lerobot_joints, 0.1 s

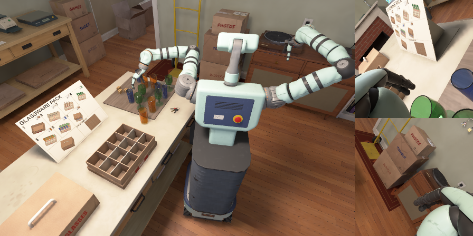R joints 40 134 -6 115 140 -71 49, 430 -348 1154, 0 0 -100, 100 0 0, 81, tips 13 -10 103, 18 89 104, 3 90 105. L joints 111 16 106 115 -105 -70 67, 262 568 966, -1 1 -100, 84 -54 -1, 78, tips 13 6 104, 18 -85 106, 4 -84 105. Torso joints 180. Base. Camera -794 130 1768, 69 11 -71, 15 -99 -1
{"right_j1.pos": 39.7, "right_j2.pos": 133.5, "right_j3.pos": -6.4, "right_j4.pos": 114.7, "right_j5.pos": 139.9, "right_j6.pos": -71.2, "right_j7.pos": 48.7, "right_grip.pos": 100, "right_thumb_x.pos": 12.6, "right_thumb_y.pos": -10.4, "right_thumb_z.pos": 103.3, "right_index_x.pos": 17.8, "right_index_y.pos": 89.0, "right_index_z.pos": 104.3, "right_middle_x.pos": 3.4, "right_middle_y.pos": 89.6, "right_middle_z.pos": 105.3, "left_j1.pos": 111.2, "left_j2.pos": 16.1, "left_j3.pos": 106.4, "left_j4.pos": 115.0, "left_j5.pos": -105.1, "left_j6.pos": -70.2, "left_j7.pos": 67.5, "left_grip.pos": 97, "left_thumb_x.pos": 12.8, "left_thumb_y.pos": 6.2, "left_thumb_z.pos": 104.3, "left_index_x.pos": 17.8, "left_index_y.pos": -84.9, "left_index_z.pos": 105.5, "left_middle_x.pos": 3.5, "left_middle_y.pos": -84.5, "left_middle_z.pos": 105.3, "t1.pos": 180.2, "forward.pos": 0.0, "left.pos": 0.0, "turn_left.pos": 0.0}

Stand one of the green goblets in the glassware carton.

{"right_j1.pos": 39.7, "right_j2.pos": 133.5, "right_j3.pos": -6.5, "right_j4.pos": 114.8, "right_j5.pos": 139.9, "right_j6.pos": -71.2, "right_j7.pos": 48.7, "right_grip.pos": 100, "right_thumb_x.pos": 12.6, "right_thumb_y.pos": -10.3, "right_thumb_z.pos": 103.3, "right_index_x.pos": 17.8, "right_index_y.pos": 89.0, "right_index_z.pos": 104.3, "right_middle_x.pos": 3.4, "right_middle_y.pos": 89.6, "right_middle_z.pos": 105.3, "left_j1.pos": 109.8, "left_j2.pos": 14.7, "left_j3.pos": 109.7, "left_j4.pos": 109.3, "left_j5.pos": -104.4, "left_j6.pos": -72.2, "left_j7.pos": 74.7, "left_grip.pos": 97, "left_thumb_x.pos": 13.2, "left_thumb_y.pos": 6.4, "left_thumb_z.pos": 104.3, "left_index_x.pos": 17.8, "left_index_y.pos": -85.2, "left_index_z.pos": 105.6, "left_middle_x.pos": 3.7, "left_middle_y.pos": -85.0, "left_middle_z.pos": 105.3, "t1.pos": 180.4, "forward.pos": 0.1, "left.pos": 0.0, "turn_left.pos": 0.0}
